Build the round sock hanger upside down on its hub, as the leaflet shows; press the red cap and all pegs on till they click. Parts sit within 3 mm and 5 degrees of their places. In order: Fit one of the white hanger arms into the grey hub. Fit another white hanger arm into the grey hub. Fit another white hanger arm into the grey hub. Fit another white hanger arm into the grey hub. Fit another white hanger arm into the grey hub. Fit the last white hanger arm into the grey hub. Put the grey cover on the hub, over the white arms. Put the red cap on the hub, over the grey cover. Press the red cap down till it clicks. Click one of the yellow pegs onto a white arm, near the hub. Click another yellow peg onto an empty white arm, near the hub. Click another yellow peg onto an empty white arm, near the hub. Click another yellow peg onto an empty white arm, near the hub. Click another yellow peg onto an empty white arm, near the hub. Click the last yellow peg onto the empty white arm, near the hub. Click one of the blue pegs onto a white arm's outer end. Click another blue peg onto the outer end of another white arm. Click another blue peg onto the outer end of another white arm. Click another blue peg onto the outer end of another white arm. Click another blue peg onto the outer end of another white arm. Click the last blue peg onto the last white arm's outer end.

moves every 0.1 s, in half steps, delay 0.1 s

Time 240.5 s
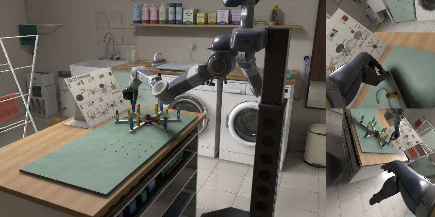C517 R584609731500600500405500468096t515488623i521606624m504606625r487607622l472604602e641610700 L452630692500600500553500415001t515465624i516442625m507456566r490460558l479460553e498590599

Lm500500497r500499498l500499498
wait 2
L500502496t501494498i501506498
L500504496t500501500i500501500m500500501r500500501l500501501
L502502496t500502500i500499500
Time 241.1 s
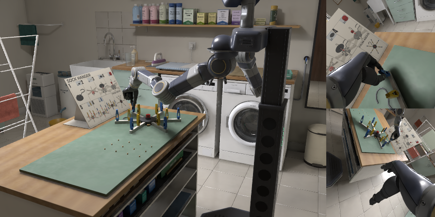C517 R584609731500600500405500468096t515488623i521606624m504606625r487607622l472604602e641610700 L452630692500600500553500415002t515465624i516441625m507456563r490459556l478459551e498590599

L502498496t500501500
L501488498t500501500i500498500
L500472496t500503500i500497500
L502444483502498501500t500511500i499488500m500499503r500500503l501500502
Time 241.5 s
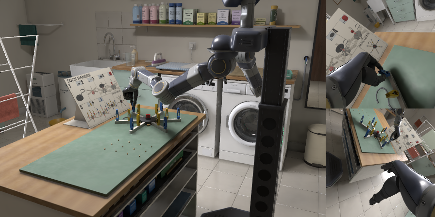C517 R584609731500600500405500468096t515488623i521606624m504606625r487607622l472604602e641610700 L452630692500600499553499415005t515467624i516440626m507456564r490459557l478460552e498589600

L506422463t500519500i499481500m500500504r500501504l500500503
L510410435500494500500t500525500i499476500l500501503e478490452
L512410409500492500500i500482500m499501507r499499504l500500502
L516424390500490500500r500500504l500500502
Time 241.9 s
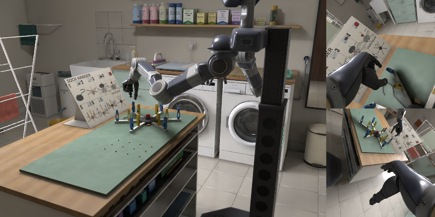C517 R584609731500600500405500468096t515488623i521606624m504606625r487607622l472604602e641610700 L453615684500600500556500417031t515485625i515421626m507456568r491460561l478460555e495588593

L517444380499490497500r500499503
L516468377499490497500m500500502r500500502l500500502
L518486378498490499500r500500502e516530420
L518496378498488499500e524532422
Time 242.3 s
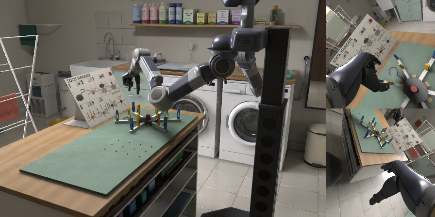C517 R584609731500600500405499468096t515488623i521606624m504606625r487607622l472604602e641610700 L456602660499600501562501421047t515495624i515411626m506457574r490459565l478460557e495593576

L518500378498488499500l501500501e531534426
L518502378499490497500l501501501e538532429
L517502380499490497500
L515508388498490499500
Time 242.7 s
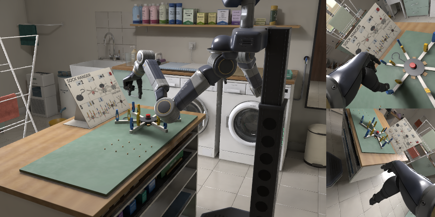C517 R584609731500600500405500468096t515488623i521606624m504606625r487607622l472604602e641610700 L460602633499600501568501427047t515496624i515411626m506457574r490460566l479460559e502601559

L514516401498492499500
L511514429498494499500
L507510456
L504504480
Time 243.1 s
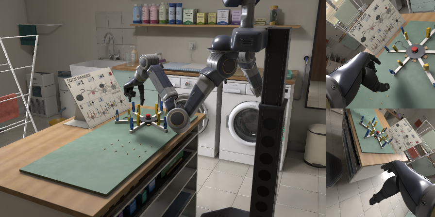C517 R584608731500600500405500468096t515488623i521606624m504606625r487607622l472604602e641610700 L463604613499600501573501432047t515496624i515411626m506457574r490460566l479461559e513608549

hold
hold
hold
L501500498
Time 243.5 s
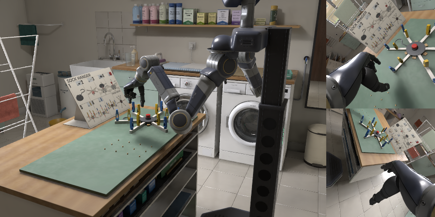C517 R584609731500600500405500468096t515488623i521606624m504606625r487607622l472604602e641610700 L463605610500600500573500432047t515496624i515411626m506457574r490460566l479461559e514608548

hold
hold
hold
L503500499
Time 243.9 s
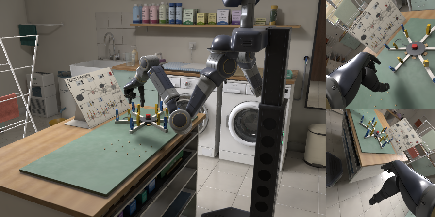C517 R584608731500600500405500468096t515488623i521606624m504606625r487607622l472604602e641610700 L463605610500600500573500432047t515496624i515411626m506457574r490460566l479461559e514608548

hold
hold
hold
hold
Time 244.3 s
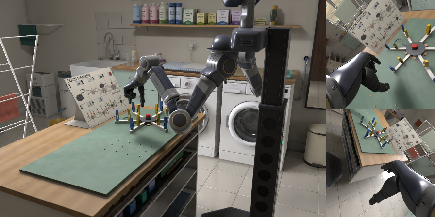C517 R584609731500600500405500468096t515488623i521606624m504606625r487607622l472604602e641610700 L463605610500600500573500432047t515496624i515411626m506457574r490460566l479461559e514608548

done
